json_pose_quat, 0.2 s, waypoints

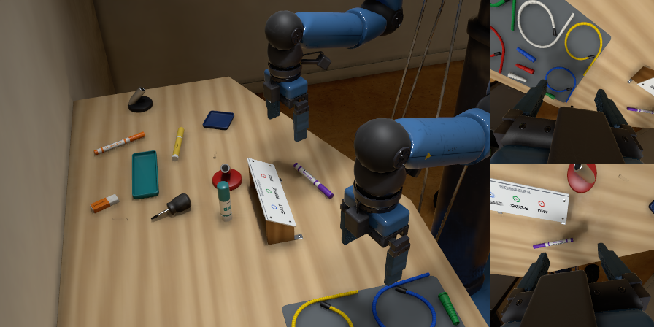R 352 -167 935, 0 0 -100, 0 -100 0, 94. L 470 245 963, 0 0 -100, 0 -100 0, 94. Base. Camera 927 700 1681, -36 -68 -63, -85 52 -7
{"right": {"position": [0.352, -0.167, 0.935], "rotation": [0.001, -1.000, 0.000, 0.001], "gripper": 0.094}, "left": {"position": [0.470, 0.245, 0.963], "rotation": [0.001, -1.000, 0.000, 0.001], "gripper": 0.094}, "base": [0.000, 0.000, 0.000]}

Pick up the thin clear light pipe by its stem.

{"right": {"position": [0.351, -0.166, 0.936], "rotation": [0.000, -1.000, 0.000, 0.000]}, "left": {"position": [0.469, 0.246, 0.963], "rotation": [0.000, -1.000, 0.000, 0.000]}, "base": [0.024, -0.016, 0.061]}
